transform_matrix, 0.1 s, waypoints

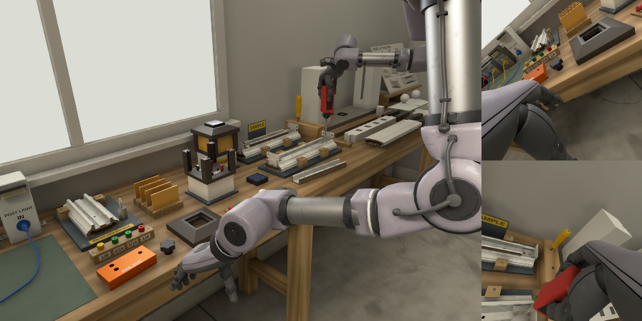R 431 -552 970, -1 0 -100, 70 -71 -1, 36, tips 15 20 124, 23 71 125, 5 72 125, -13 70 122, -32 67 110. L 356 355 745, 0 0 -100, -100 0 0, 96, tips 15 12 123, 26 -105 124, 5 -106 125, -16 -106 122, -40 -102 103. Base. Camera -19 795 1264, 50 -78 -37, -85 -53 -4
right matrix: 0.712 0.703 -0.009 0.431 0.703 -0.712 0.001 -0.552 -0.006 -0.008 -1.000 0.970; gripper: 0.036; thumb: 0.015 0.020 0.124; index: 0.023 0.071 0.125; middle: 0.005 0.072 0.125; ring: -0.013 0.070 0.122; little: -0.032 0.067 0.110
left matrix: 0.000 -1.000 0.000 0.356 -1.000 0.000 0.001 0.355 -0.001 0.000 -1.000 0.745; gripper: 0.096; thumb: 0.015 0.012 0.123; index: 0.026 -0.105 0.124; middle: 0.005 -0.106 0.125; ring: -0.016 -0.106 0.122; little: -0.040 -0.102 0.103
base: 0.000 0.000 0.000

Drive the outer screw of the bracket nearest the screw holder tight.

right matrix: 0.709 0.705 -0.002 0.431 0.705 -0.709 0.002 -0.553 0.000 -0.003 -1.000 0.957; gripper: 0.022; thumb: 0.018 0.053 0.114; index: 0.022 0.054 0.121; middle: 0.005 0.064 0.123; ring: -0.013 0.064 0.120
left matrix: 0.000 -1.000 0.001 0.356 -1.000 0.000 0.000 0.355 0.000 -0.001 -1.000 0.746
base: 0.000 0.000 0.001
